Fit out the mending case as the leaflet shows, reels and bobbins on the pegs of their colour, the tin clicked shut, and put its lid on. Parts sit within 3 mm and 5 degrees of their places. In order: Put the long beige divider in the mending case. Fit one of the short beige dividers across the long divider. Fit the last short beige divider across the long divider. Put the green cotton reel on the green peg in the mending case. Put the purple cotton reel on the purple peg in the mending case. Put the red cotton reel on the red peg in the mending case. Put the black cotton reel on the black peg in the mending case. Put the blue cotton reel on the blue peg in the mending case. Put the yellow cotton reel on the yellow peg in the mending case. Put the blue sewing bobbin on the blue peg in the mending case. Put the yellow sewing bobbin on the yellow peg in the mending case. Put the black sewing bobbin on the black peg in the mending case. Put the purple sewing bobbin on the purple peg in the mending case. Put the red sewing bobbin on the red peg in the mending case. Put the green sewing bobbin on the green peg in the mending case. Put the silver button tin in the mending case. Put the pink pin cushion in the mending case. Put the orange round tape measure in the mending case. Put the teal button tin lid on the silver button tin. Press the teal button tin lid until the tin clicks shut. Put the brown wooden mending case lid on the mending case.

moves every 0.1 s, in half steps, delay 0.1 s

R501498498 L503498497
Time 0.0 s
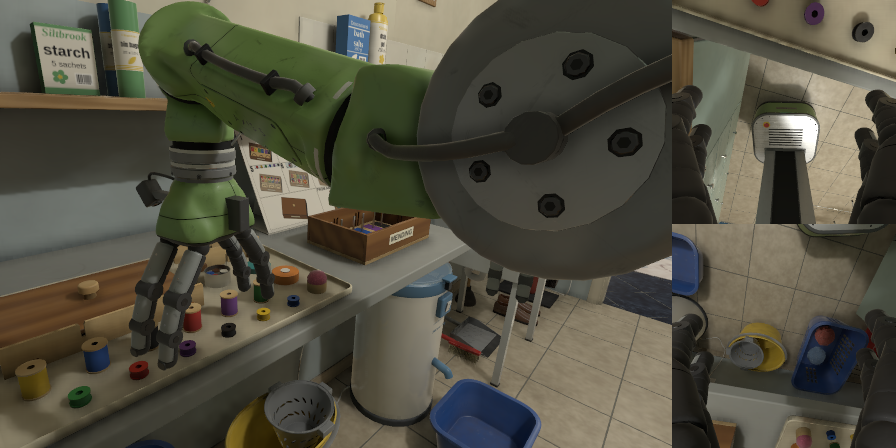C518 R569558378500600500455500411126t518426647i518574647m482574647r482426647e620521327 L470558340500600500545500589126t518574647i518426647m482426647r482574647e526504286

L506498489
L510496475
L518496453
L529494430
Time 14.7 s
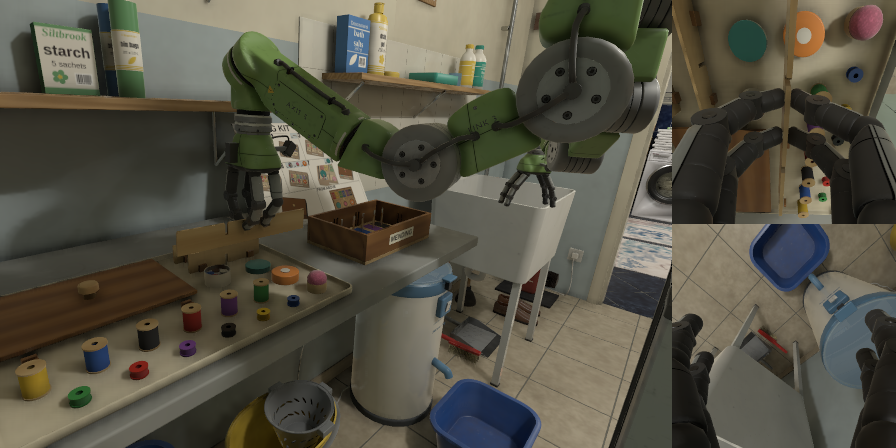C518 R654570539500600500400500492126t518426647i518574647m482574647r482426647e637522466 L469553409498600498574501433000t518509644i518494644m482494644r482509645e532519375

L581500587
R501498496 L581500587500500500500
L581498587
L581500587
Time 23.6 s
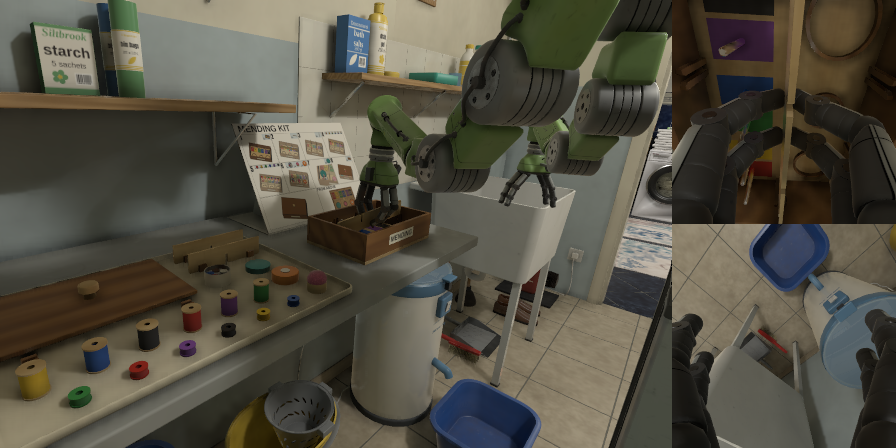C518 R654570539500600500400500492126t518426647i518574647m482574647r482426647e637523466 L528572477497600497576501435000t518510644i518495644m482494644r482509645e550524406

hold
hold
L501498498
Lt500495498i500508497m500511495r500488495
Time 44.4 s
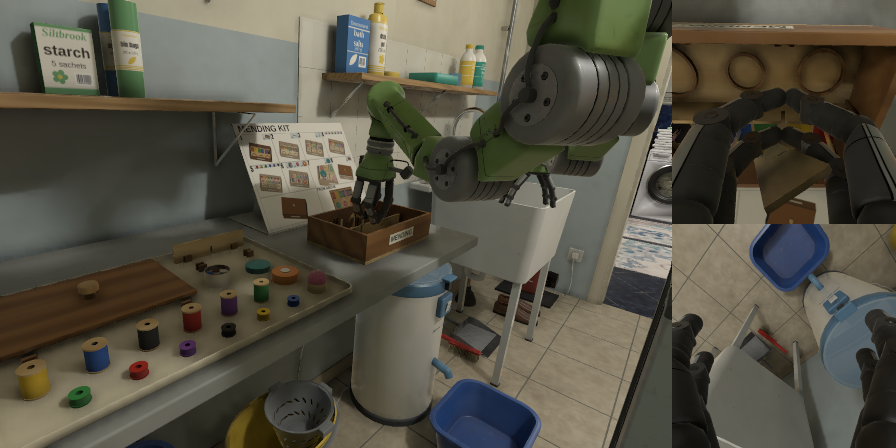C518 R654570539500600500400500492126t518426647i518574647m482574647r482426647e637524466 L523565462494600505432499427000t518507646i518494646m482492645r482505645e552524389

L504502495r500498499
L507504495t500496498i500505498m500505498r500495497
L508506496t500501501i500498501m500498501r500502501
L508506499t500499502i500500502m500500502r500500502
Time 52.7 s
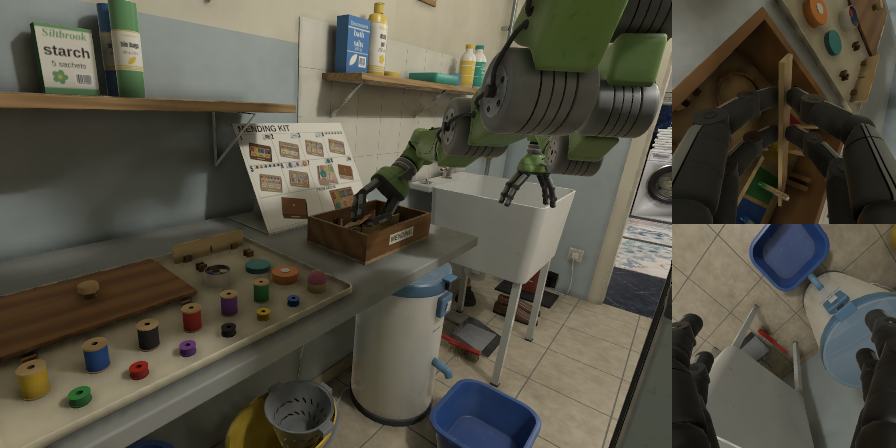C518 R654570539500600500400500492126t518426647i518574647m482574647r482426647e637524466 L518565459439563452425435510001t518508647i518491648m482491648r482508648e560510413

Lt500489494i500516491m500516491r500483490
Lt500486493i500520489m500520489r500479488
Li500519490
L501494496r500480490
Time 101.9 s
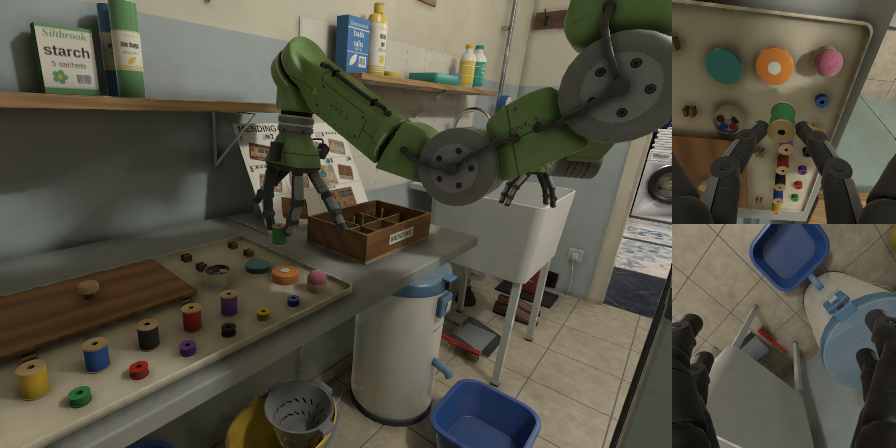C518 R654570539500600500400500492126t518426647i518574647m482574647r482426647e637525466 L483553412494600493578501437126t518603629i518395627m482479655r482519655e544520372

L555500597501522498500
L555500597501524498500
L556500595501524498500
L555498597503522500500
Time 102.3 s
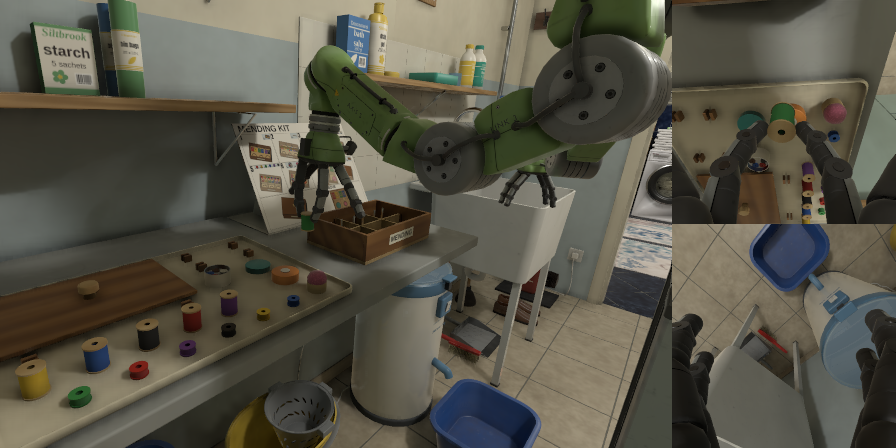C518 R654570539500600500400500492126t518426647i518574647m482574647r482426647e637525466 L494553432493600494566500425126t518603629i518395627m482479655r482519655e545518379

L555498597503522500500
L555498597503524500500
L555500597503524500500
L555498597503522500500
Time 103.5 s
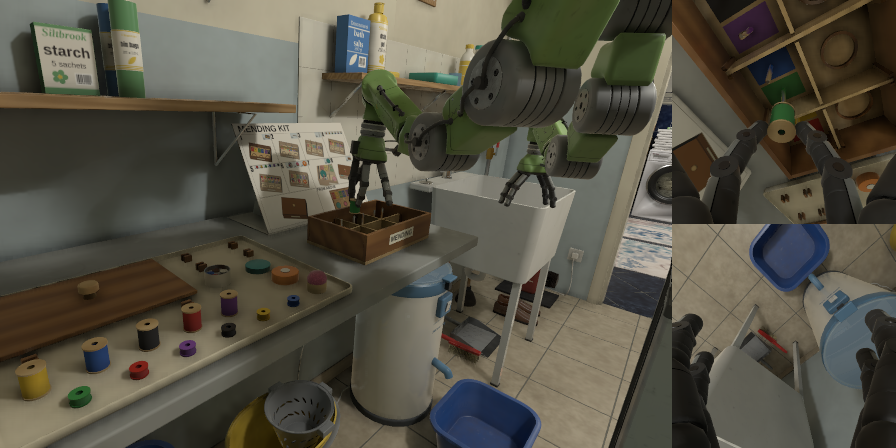C518 R654570539500600500400500492126t518426647i518574647m482574647r482426647e637525466 L520558480492600497535500406126t518603629i518395627m482479655r482519655e547516410

L500498497
hold
L500502497503498500500
L497506495504496501500
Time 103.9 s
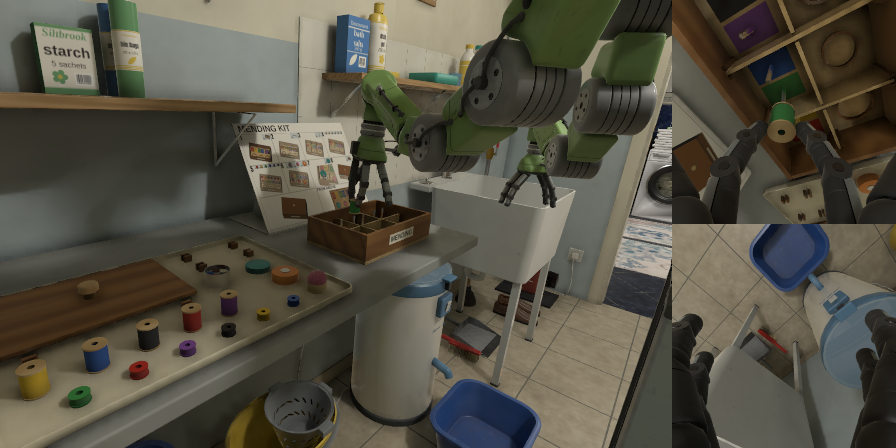C518 R654570539500600500400500492126t518426647i518574647m482574647r482426647e637525466 L520558480492600498535501406126t518603629i518395627m482479655r482519655e547516410

L498506493
L499502494
L500504497
L500512497
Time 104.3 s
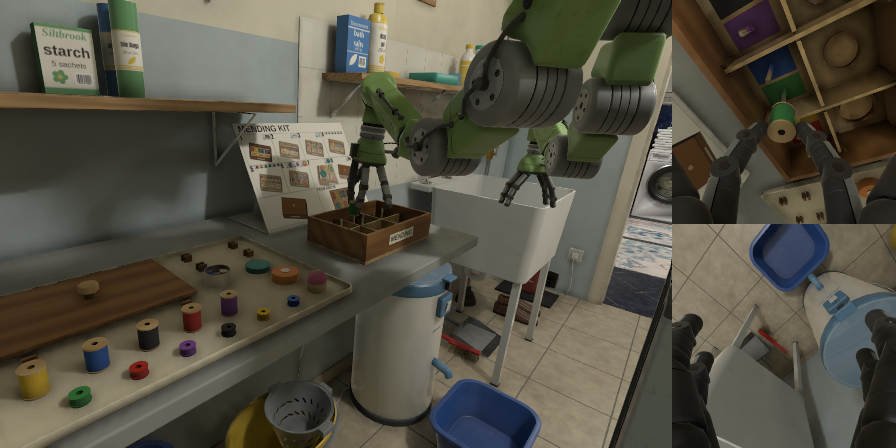C518 R654570539500600500400500492126t518426647i518574647m482574647r482426647e637525466 L519559479491600499536502407126t518603629i518395627m482479655r482519655e547518409

L501520498
L501526498
L501536496
L501544496
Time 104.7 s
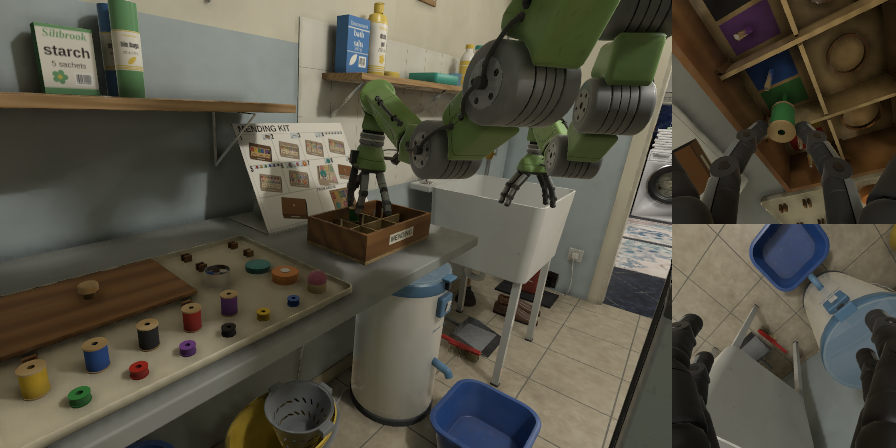C518 R654570539500600500400500492126t518426647i518574647m482574647r482426647e637525466 L519564479491600499536502407126t518603629i518395627m482479655r482519655e547519408

L501542496
L500532497
L500516497
hold
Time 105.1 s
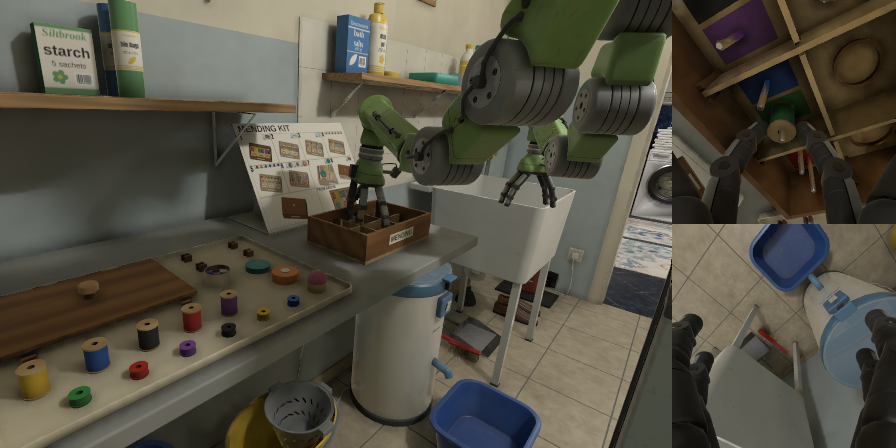C518 R654570539500600500400500492126t518426647i518574647m482574647r482426647e637525466 L519572479491600499537502407126t518603629i518395627m482479655r482519655e548521407

hold
hold
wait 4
Lm500497500r500503500
Lm500499500r500501500
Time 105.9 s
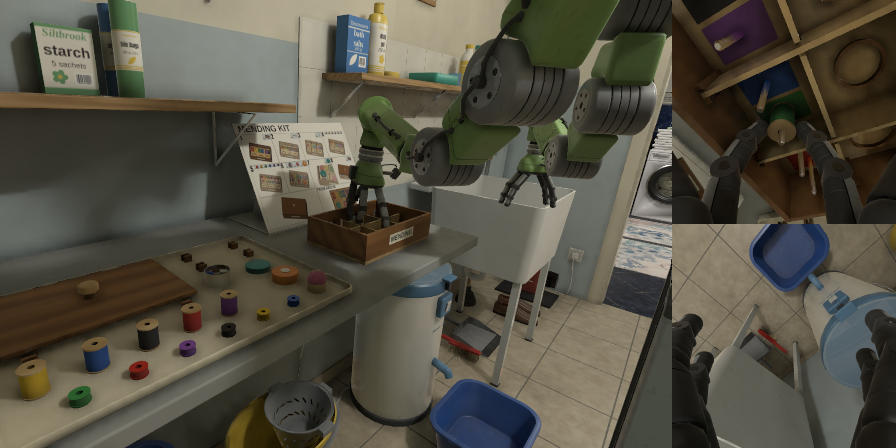C518 R654570539500600500400500492126t518426647i518574647m482574647r482426647e637525466 L519572479491600499536502407126t518603629i518395627m482479655r482519655e548522407

Lm500499500r500501500
Lm500499500r500501500
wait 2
Lm500499500r500501500
hold
Lm500499500r500501500
Lt500501499r500501500
Lm500499500
Lr500501500
L500494497
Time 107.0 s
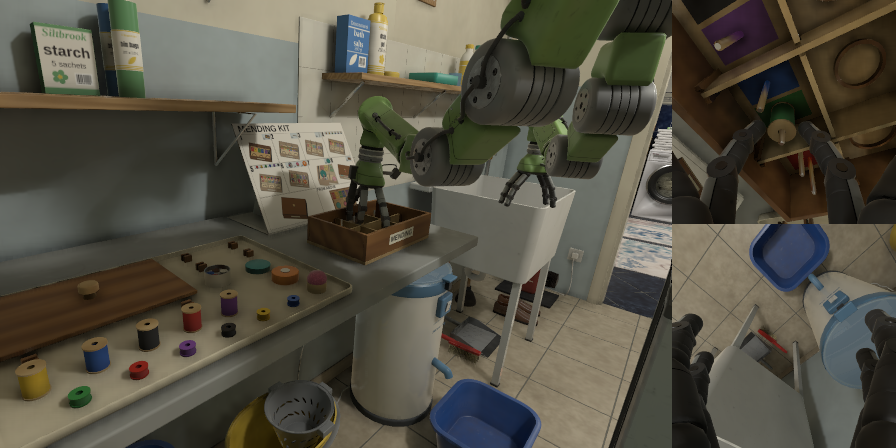C518 R654570539500600500400500492126t518426647i518574647m482574647r482426647e637525466 L519572479491600499536502407126t518604628i518395627m482475655r482522655e548522407

L500480497t500499501m500499500
L499460494r500501500
L495434488
L488420474500498500500m500499500
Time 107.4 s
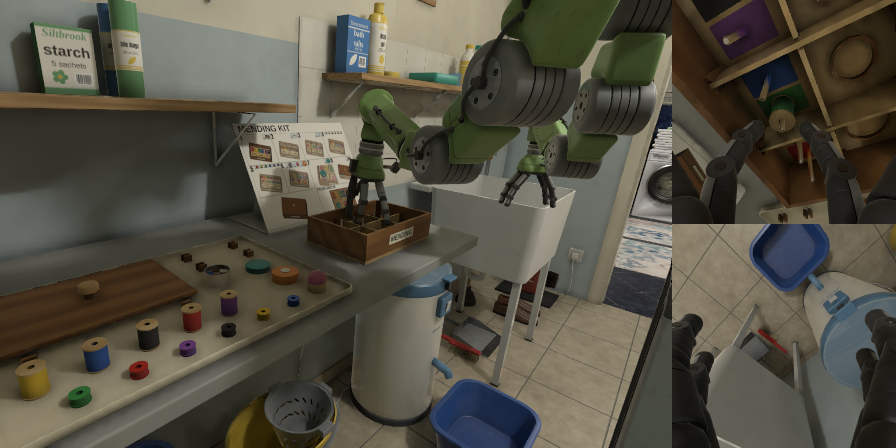C518 R654570539500600500400500492126t518426647i518574647m482574647r482426647e637525466 L519567479491600499536503407126t518603629i518395627m482474655r482523655e548521407

L471440447499492502500t500501499r500501500
L455474419496490502500
L445496403496488502500m500499500
L443500399496488502500r500501500
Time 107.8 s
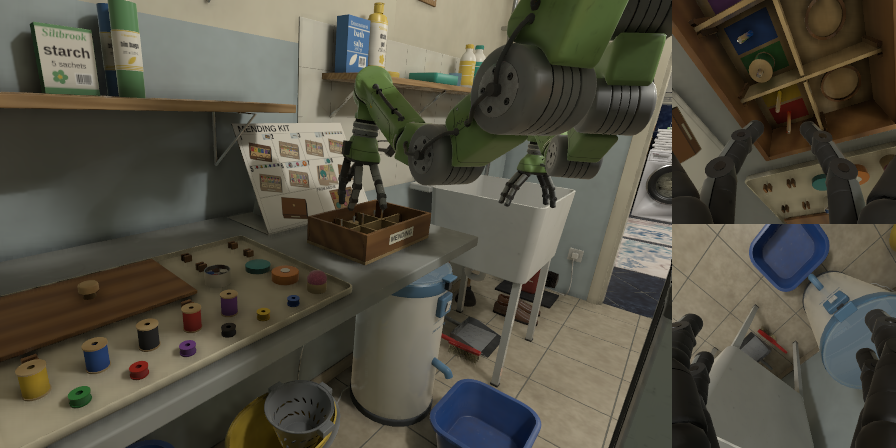C518 R654570539500600500400500492126t518426647i518574647m482574647r482426647e637525466 L513557467490600499541503409126t518604628i518395627m482474655r482524655e546520402

L443502399496488502500
L442502400496488502500m500499500
L442504400495486503500r500501500
L443504399495486503500
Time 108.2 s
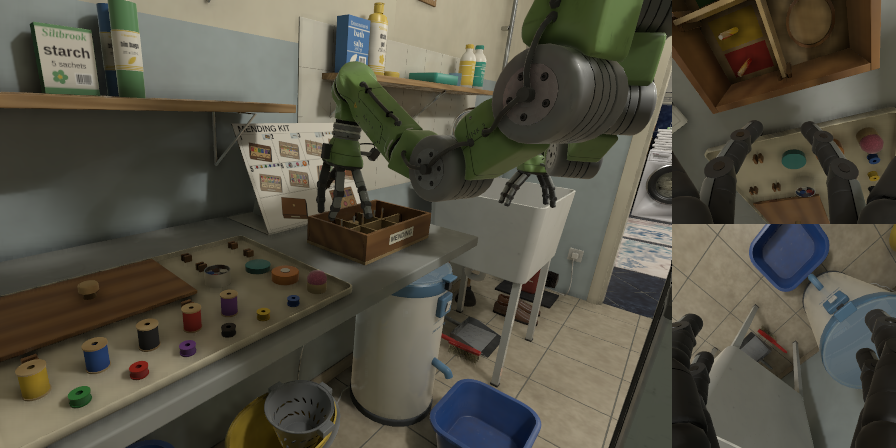C518 R654570539500600500400500492126t518426647i518574647m482574647r482426647e637525466 L501557447489599497548502413126t518604628i518395627m482473655r482524655e545523389

L443502399496488502500m500499500
L443502399496488502500r500501500
L443502399496488502500
L445504400495488503500m500499500
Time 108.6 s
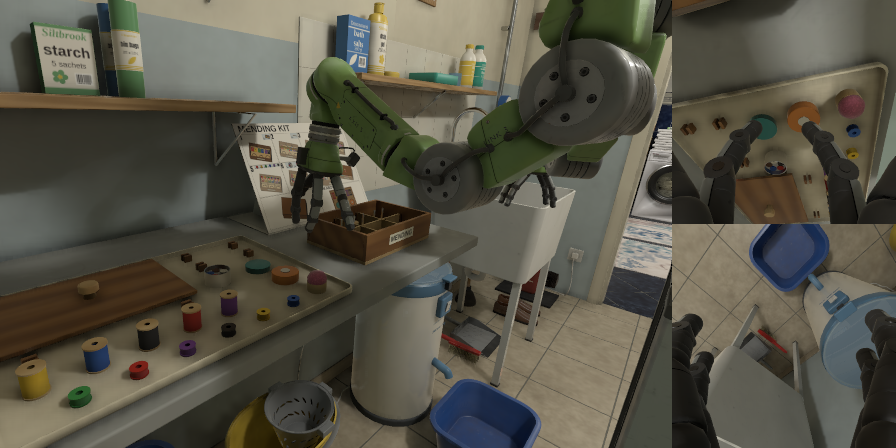C518 R654570539500600500400500492126t518426647i518574647m482574647r482426647e637525466 L490557427488599494556501417126t518604628i518395627m482472655r482525655e545525379

L444502402495488503500r500501500
L444504402496488502500
L442502400497486503500m500499500
L445504400497488503500r500501500
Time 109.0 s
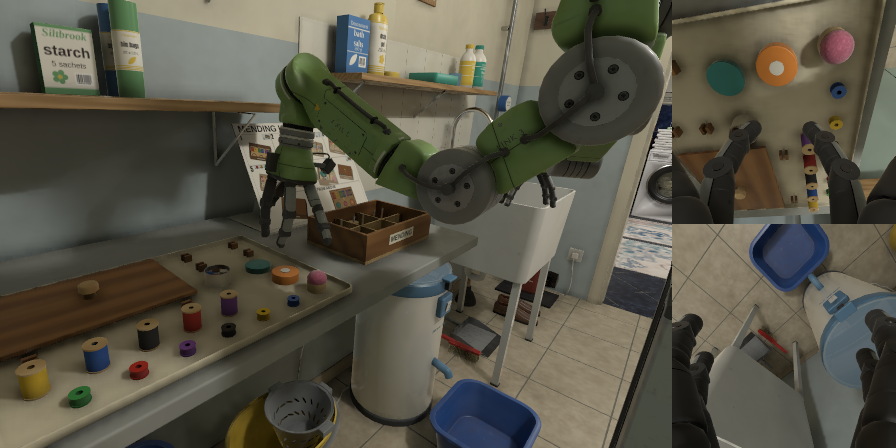C518 R654570539500600500400500492126t518426647i518574647m482574647r482426647e637525466 L478558407488599491563500422126t518604628i518395627m482471655r482526655e544526372

L447512404497490503500
L452520411496492502500
L462526433496494502500m500499500r500501500
L476524454
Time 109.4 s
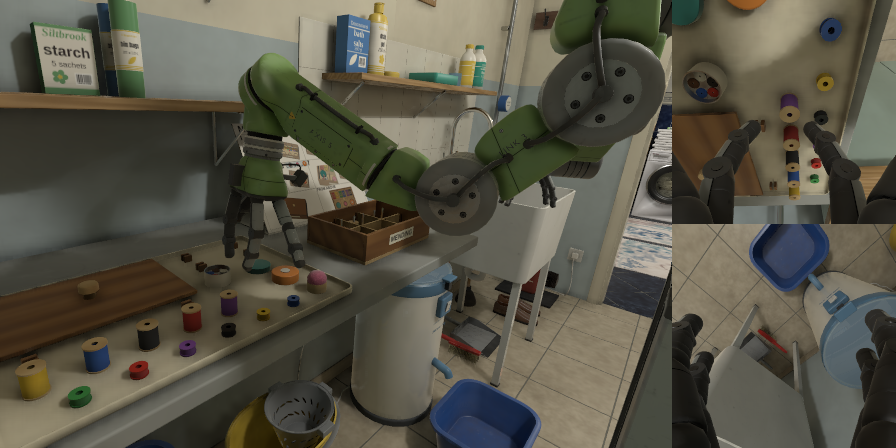C518 R654570539500600500400500492126t518426647i518574647m482574647r482426647e637525466 L468561388488599488568500427126t518604628i518395627m482471655r482527655e542528368

L488514477
Lr500501500
Lm500499500e515464494
L501500498
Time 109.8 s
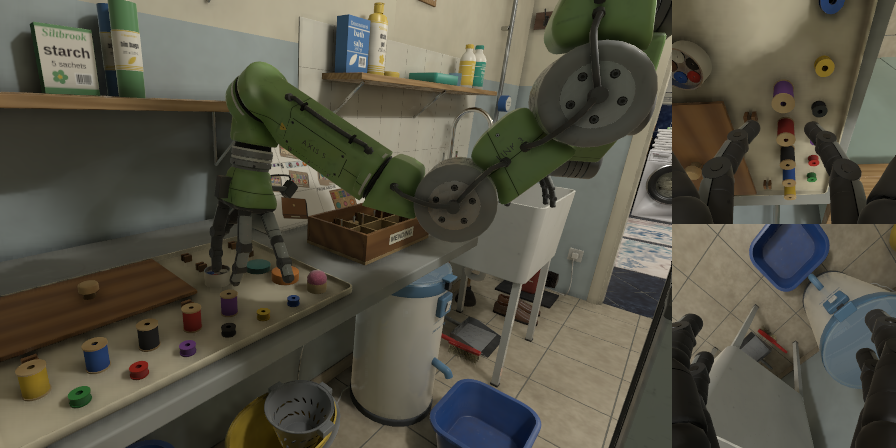C518 R654570539500600500400500492126t518426647i518574647m482574647r482426647e637525466 L466564384487598488568500427126t518604628i518395627m482470655r482528655e541529367

L501502498r500501500
L501512498
L501524498m500499500
L503536500r500501500
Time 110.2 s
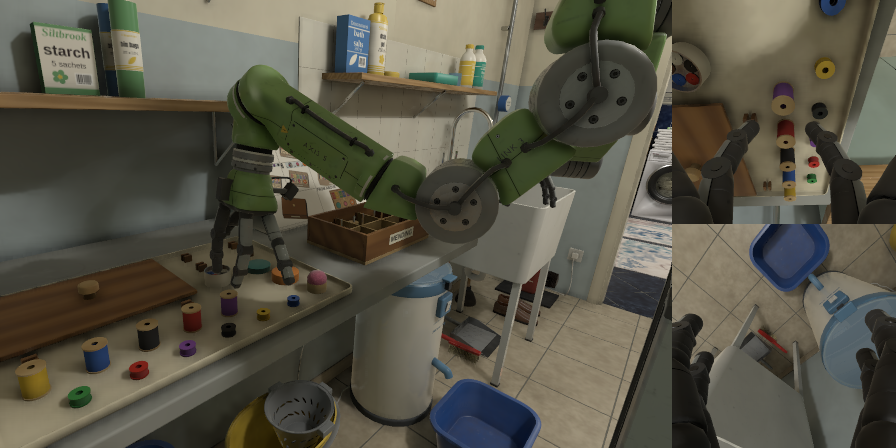C518 R654570539500600500400500492126t518426647i518574647m482574647r482426647e637525466 L466565384487598487568500427126t518604628i518395627m482469655r482529655e541530367

L503540500502502501500
L503536500
L501526498m500499500r500501500
hold
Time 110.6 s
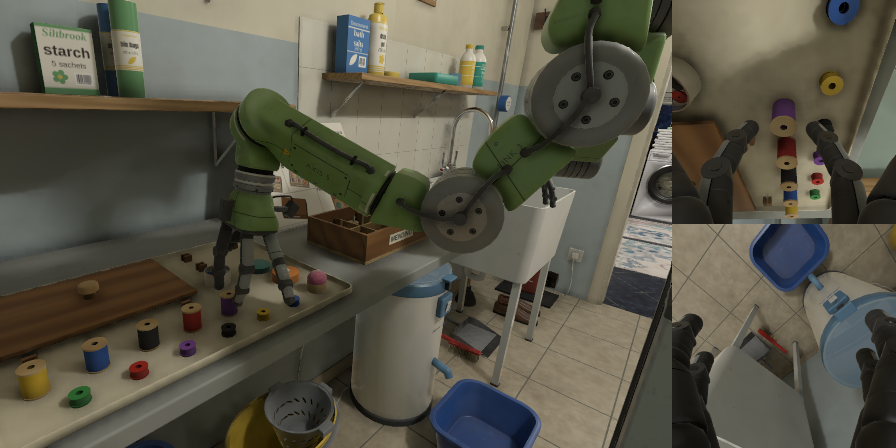C518 R654570539500600500400500492126t518426647i518574647m482574647r482426647e637525466 L466573385487598488568500426126t518604628i518395627m482469655r482529655e543533366

L500504497
hold
Lm500499500r500501500
hold
Lm500502500r500498500
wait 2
Lm500502500r500498500
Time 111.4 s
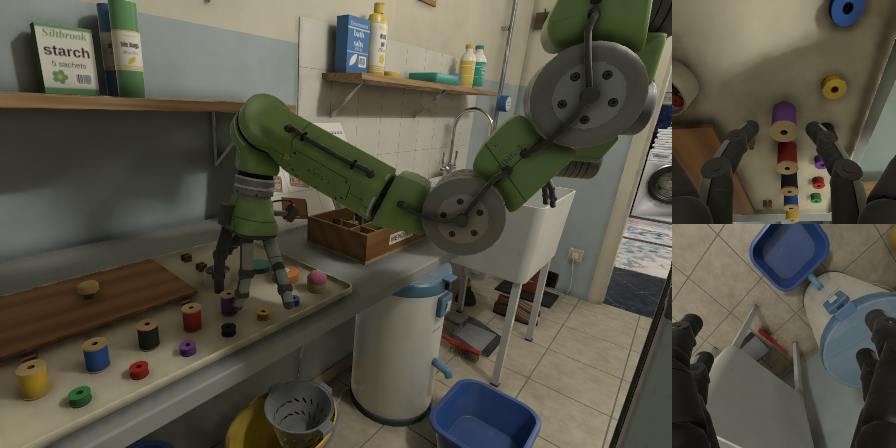C518 R654570539500600500400500492126t518426647i518574647m482574647r482426647e637525466 L466574385487598488568500426126t518604628i518395627m482469655r482528655e544533366

Lm500502500r500498500
Lm500502500r500498500
Lm500502500r500498500
Lm500502500r500498500
Lm500502500r500498500
Lm500502500r500498500
Lm500502500r500498500
Lm500502500r500498500
Lm500502500r500498500
Lm500502500r500498500
Lm500502500r500498500
Lm500502500r500498500
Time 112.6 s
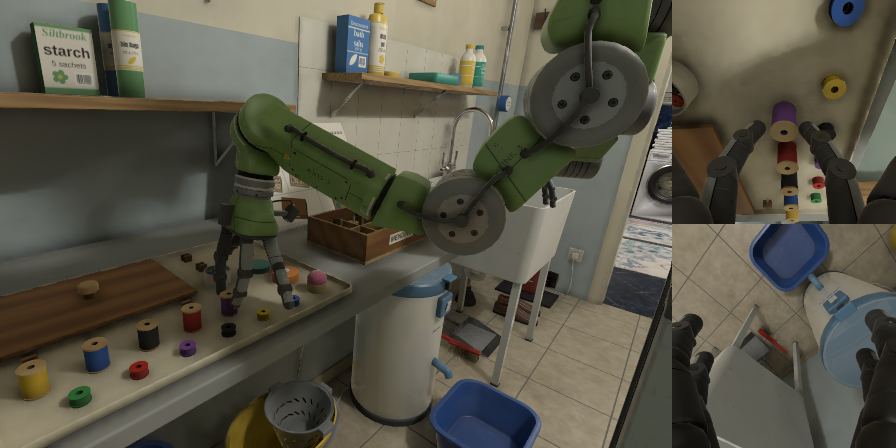C518 R654570539500600500400500492126t518426647i518574647m482574647r482426647e637525466 L466574385487598488568500426126t518604628i518395627m482476655r482522655e544533366

Lm500502500r500498500
Lt500499501m500502500r500498500
Lm500502500r500498500
Lm500502500r500498500
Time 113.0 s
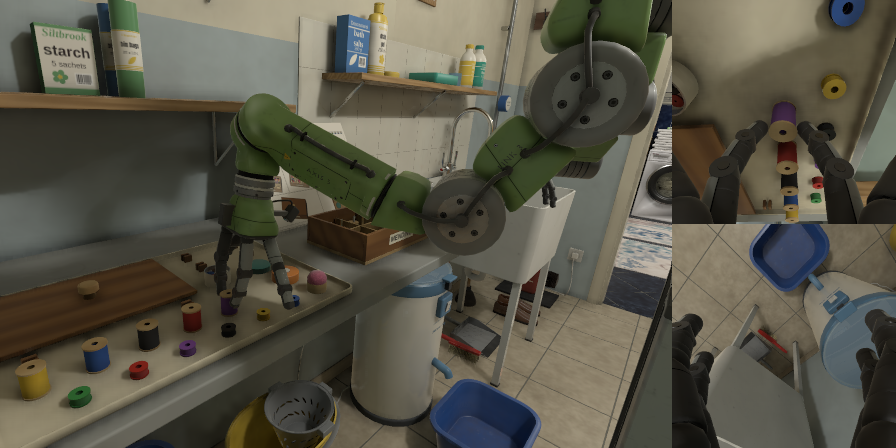C518 R654570539500600500400500492126t518426647i518574647m482574647r482426647e637525466 L466574385487598488568500426126t518604628i518395627m482478655r482520655e544533366

Lm500502500r500498500
hold
Lm500502500
hold
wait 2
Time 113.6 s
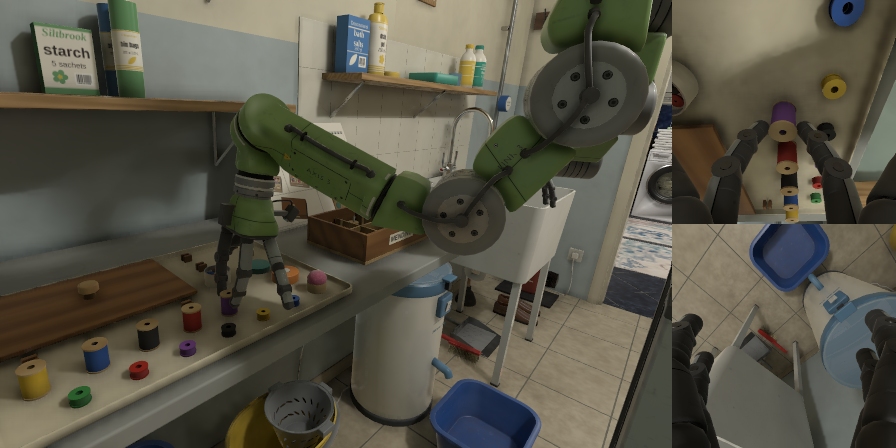C518 R654570539500600500400500492126t518426647i518574647m482574647r482426647e637525466 L466574385487598488568500426126t518603629i518395627m482479655r482520655e544533366

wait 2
L501480498t500501499
L501456498
L502428501
L508410509
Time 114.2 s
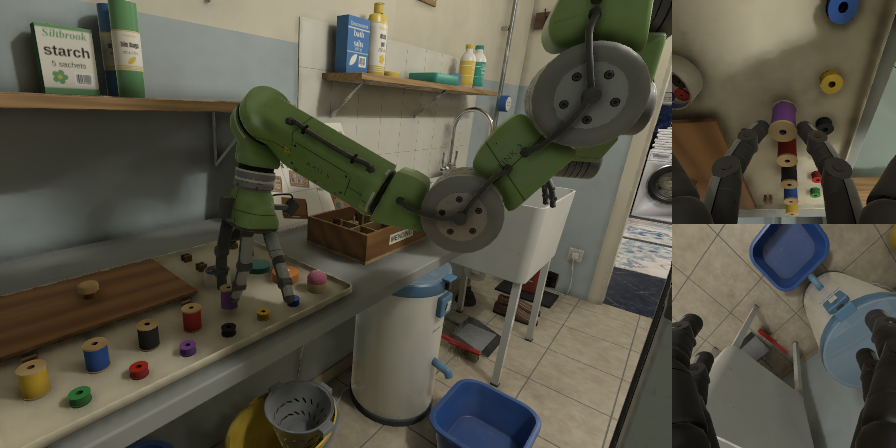C518 R654570539500600500400500492126t518426647i518574647m482574647r482426647e637525466 L466570385486598488568500426126t518604628i518395627m482479655r482520655e543532366

L525418536501502498500t500499501
L542440563501506498500
L553468583498510499500
L560488591498510499500
